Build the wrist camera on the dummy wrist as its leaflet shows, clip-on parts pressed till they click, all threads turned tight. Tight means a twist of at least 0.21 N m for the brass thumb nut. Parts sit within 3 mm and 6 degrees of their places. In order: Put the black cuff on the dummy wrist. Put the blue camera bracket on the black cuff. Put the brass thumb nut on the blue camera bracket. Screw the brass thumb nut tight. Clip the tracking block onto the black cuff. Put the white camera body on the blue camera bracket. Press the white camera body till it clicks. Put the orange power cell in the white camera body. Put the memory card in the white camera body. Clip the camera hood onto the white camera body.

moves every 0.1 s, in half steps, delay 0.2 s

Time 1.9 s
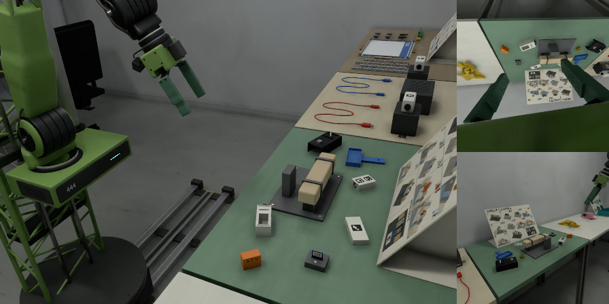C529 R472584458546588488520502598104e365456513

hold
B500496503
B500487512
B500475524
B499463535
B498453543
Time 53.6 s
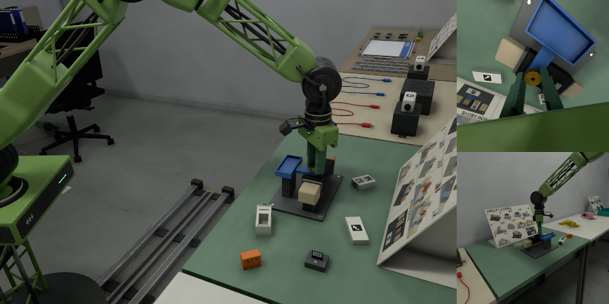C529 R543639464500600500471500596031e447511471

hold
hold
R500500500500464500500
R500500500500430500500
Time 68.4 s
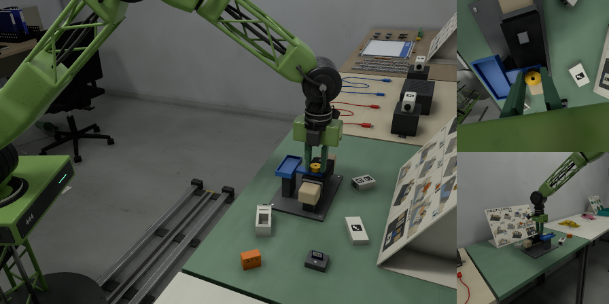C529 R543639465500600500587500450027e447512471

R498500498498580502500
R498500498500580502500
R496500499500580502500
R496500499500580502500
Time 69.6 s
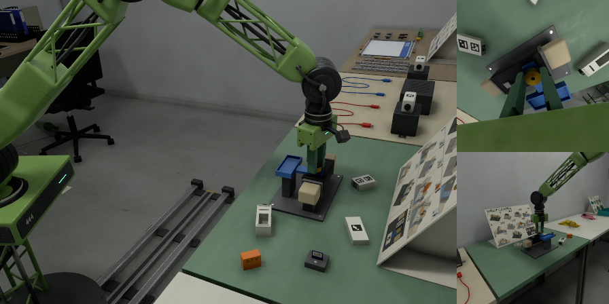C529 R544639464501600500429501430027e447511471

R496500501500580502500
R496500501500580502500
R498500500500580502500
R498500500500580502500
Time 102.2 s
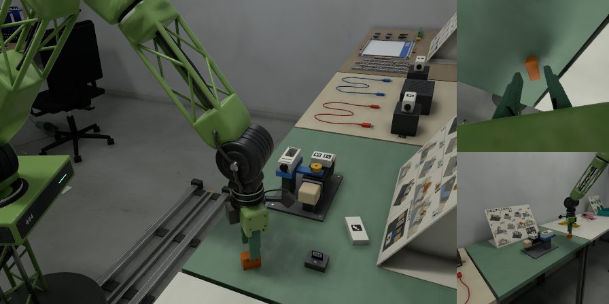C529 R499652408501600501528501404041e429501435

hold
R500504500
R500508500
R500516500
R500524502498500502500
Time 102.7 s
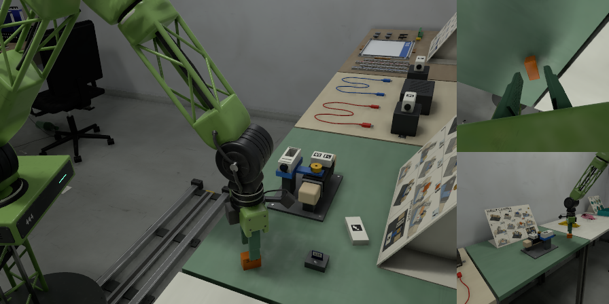C529 R499652408501600501529500404041e429501435

R500526502
R500520500
R498510498
hold
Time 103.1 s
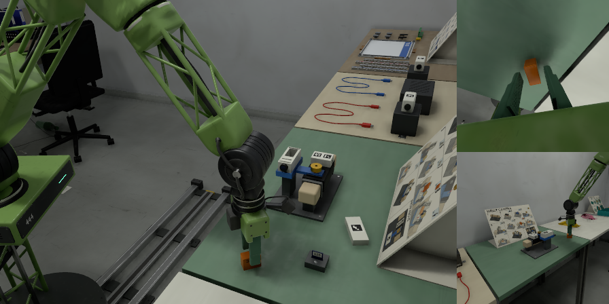C529 R499656408500600500529500404041e431504435

hold
R500500500500500500460
hold
hold
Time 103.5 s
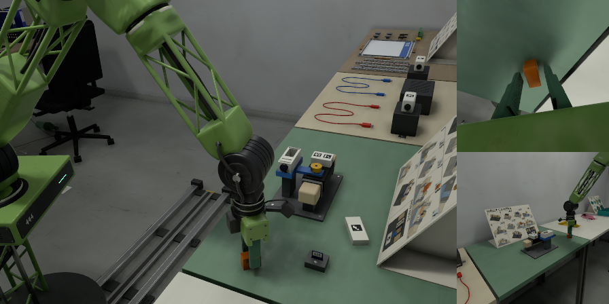C529 R499658408500600500529500404041e432504434

hold
hold
hold
hold
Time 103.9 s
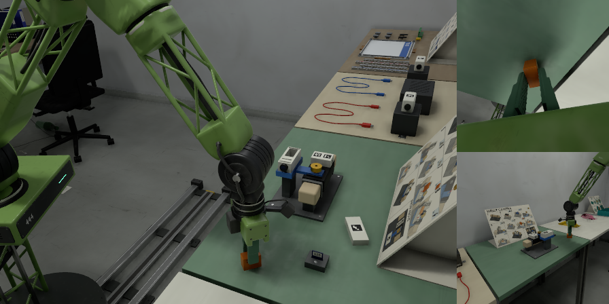C529 R499658408500600500529500404021e432504434

hold
R506486511500496500500
R514470528500492500500
R523442553500482500500
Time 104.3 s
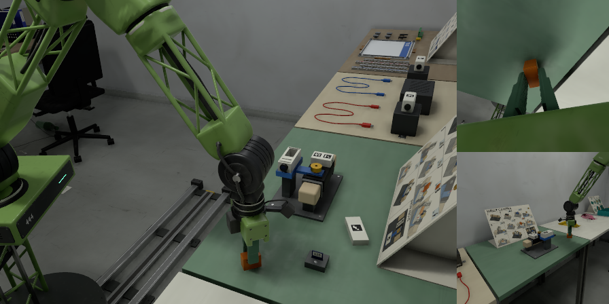C529 R499658408500600500529500404021e432504434

R532420574500474500500
R541396595500468500500
R547388607500462500500
R549396612500460500500
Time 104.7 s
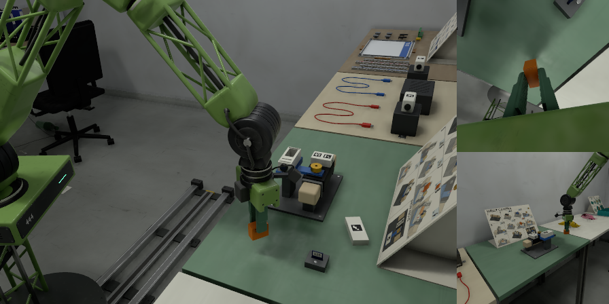C529 R505643421500600500543500410021e429498443

R551414612502460500500
R551444612502460500500
R551470612500460500500
R549488608500462500500
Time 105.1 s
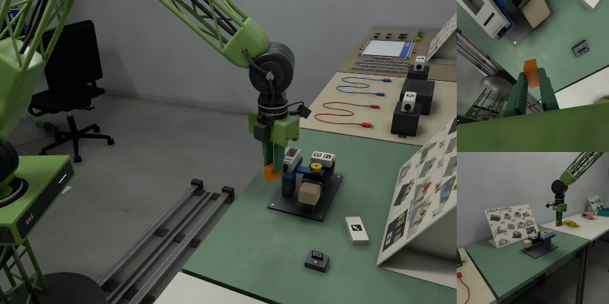C529 R516622446500600500569500427021e424491460

R546500601502464500500
R537508582502470500500
R526514561500478500500
R515520534500488500500
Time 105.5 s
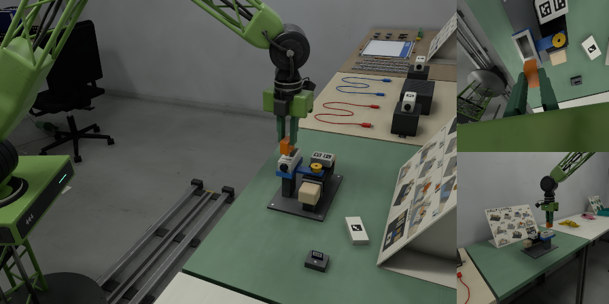C529 R527620469500600500586500450021e429494472

R508522513
R502514502
hold
hold
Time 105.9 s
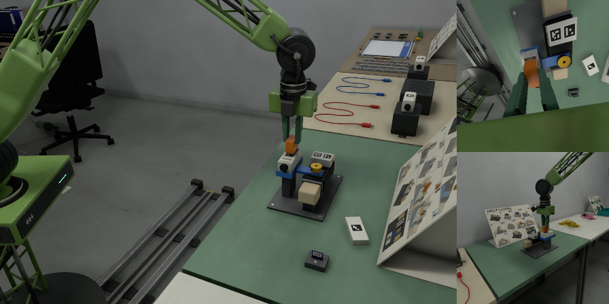C529 R529624475499600500590500456021e433497477

hold
R500500500500500498500
R500502498491498493500
R498504498482498486500
R498506502484500486500
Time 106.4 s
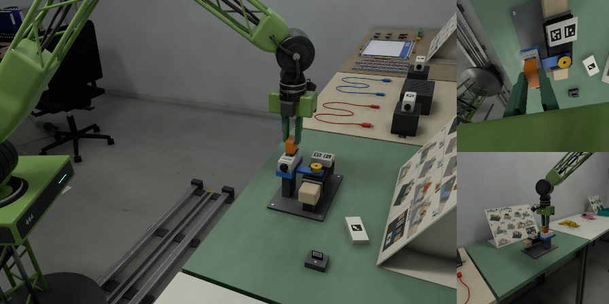C529 R529624475500600500590500456021e433497477

R500506500
R500508500
R499504504
R499502506504500503500
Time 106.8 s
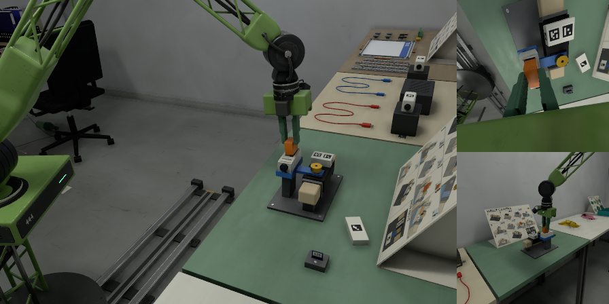C529 R529625475508599490590488457021e430495480

R500504502511500509500
R502506498516500512500
R502506498513500510500
R502506498
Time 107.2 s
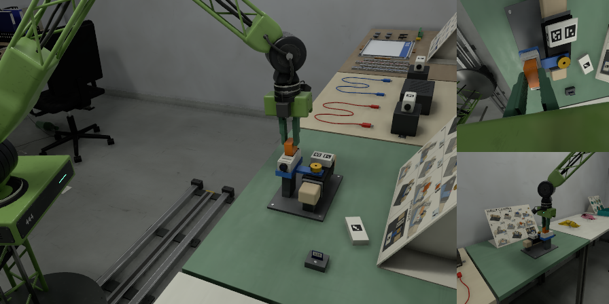C529 R529626476505600494590493457021e432496479

R500508500502500502500
R500512500
R500512500
R500512500
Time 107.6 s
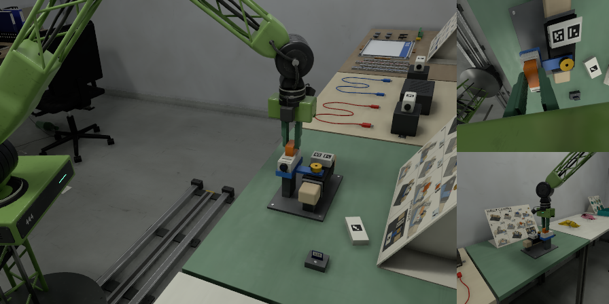C529 R529628476500600500590500457021e434498477

R500512500
R500512498
R500510498
R500508500
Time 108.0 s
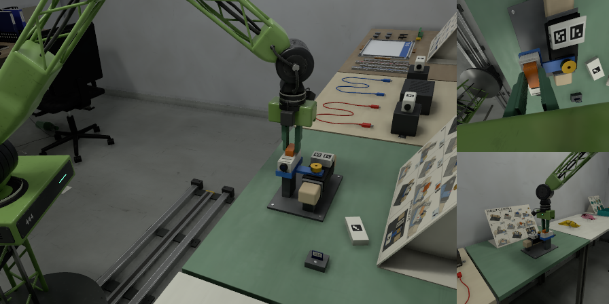C529 R529631476500600500590500457021e436500477

R500506500
hold
hold
R500500500
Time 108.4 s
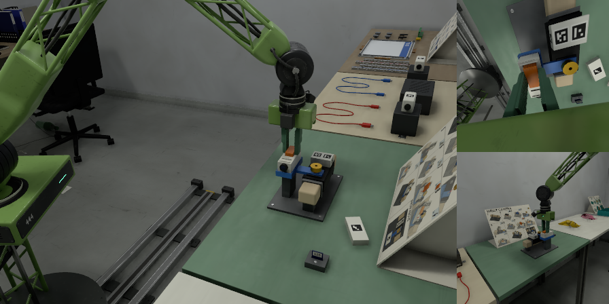C529 R529632475500600500590500457021e436500477

hold
hold
hold
R500500500500500500511
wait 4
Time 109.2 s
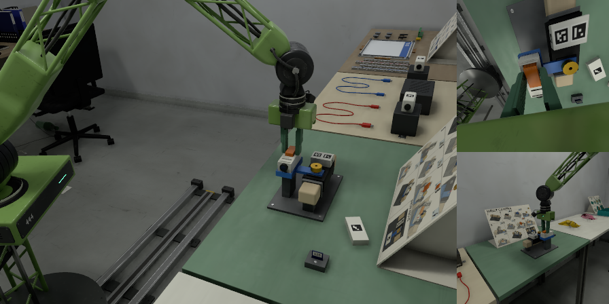C529 R529632476500600500590500457030e436500477

R500492500
R502480498
R500466488
R502460473500500500508
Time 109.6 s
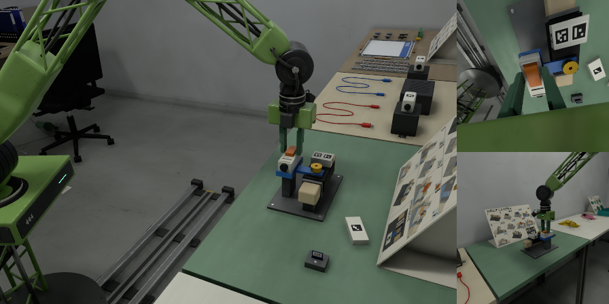C529 R529631475500600500590500457032e436500477

R505470447
R507488420
R510500396
R510504382
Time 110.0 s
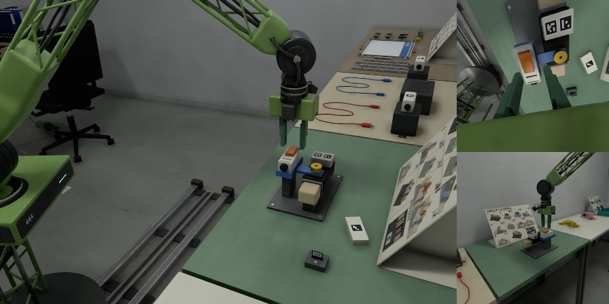C529 R530624469500600500590500457040e433497474

R510520376
R511540375500502500500
R511564375
R510582376
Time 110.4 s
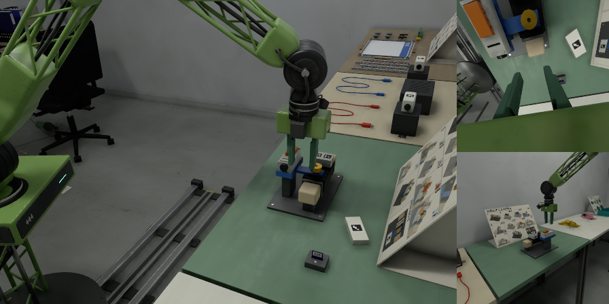C529 R532625444500600501590500457040e435501460

R509586388
R509576404
R507554432
R502534457
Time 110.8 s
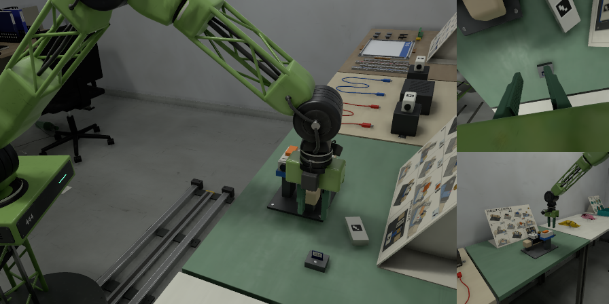C529 R534641418500600501590501456040e443512443

R501514480
hold
R500502502
hold
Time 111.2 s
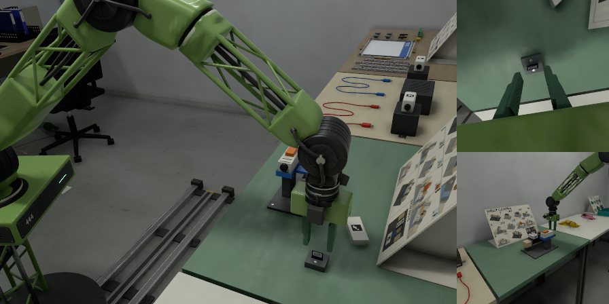C529 R535650407500600501590500456040e446519436

hold
R500502502
R500506502
R500516502
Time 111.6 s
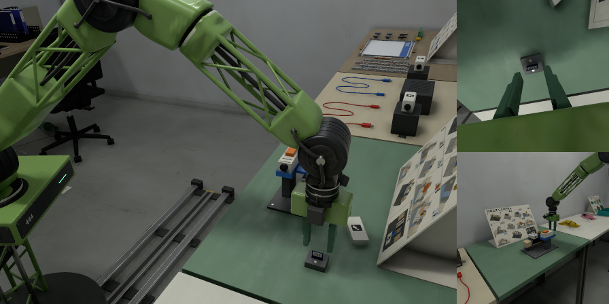C529 R535650407500600500590500456040e446519436

R498524502
R498528500
R500524500
R500518500
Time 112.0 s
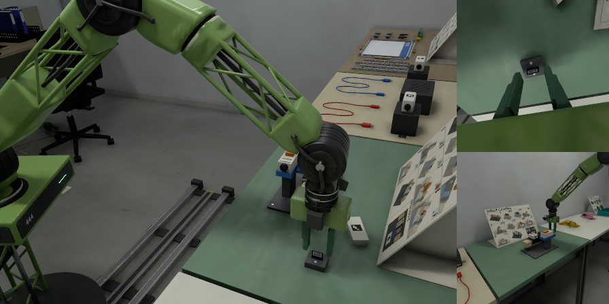C529 R535654407500600500590500456040e448520436

R500510502
R500504500
hold
R500500500500500500460
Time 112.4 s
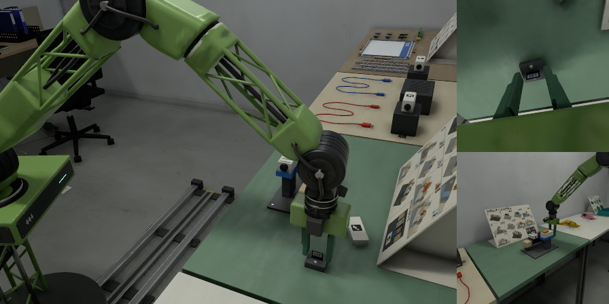C529 R535657408500600500590500456040e449522436

hold
hold
hold
hold
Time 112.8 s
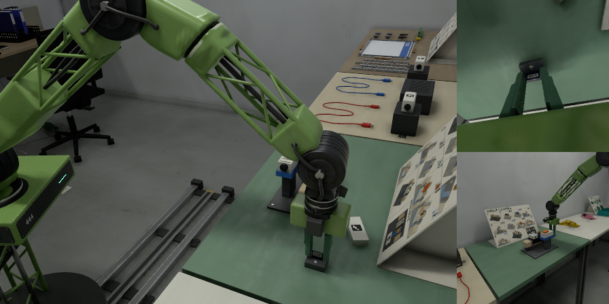C529 R535657408500600500590500456024e449522436

hold
hold
hold
R500488500
R500470502
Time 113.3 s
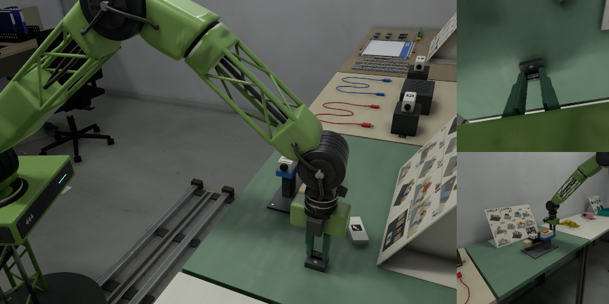C529 R535657408500600500590500456023e449522436

R498442512
R496418527
R491396554
R487388581
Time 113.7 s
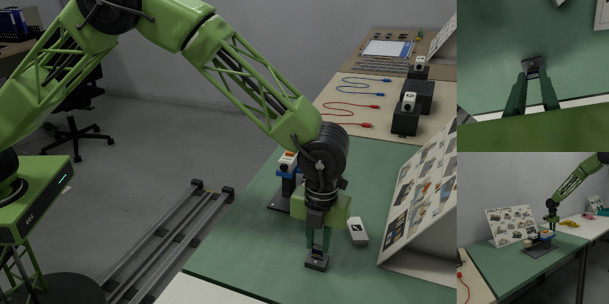C529 R535651409500600500590500456023e446519437

R482400603
R481424616
R480454624
R480476624500498500500
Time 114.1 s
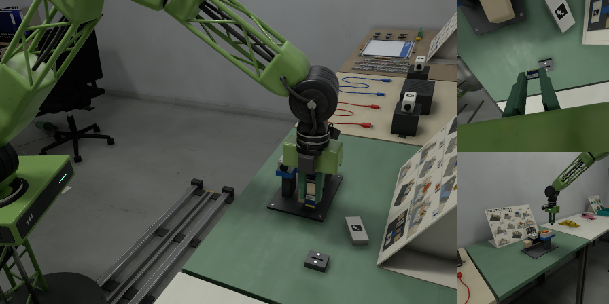C529 R532628425501600500590500456023e437504449

R482492619
R483498611
R486502591
R491508566
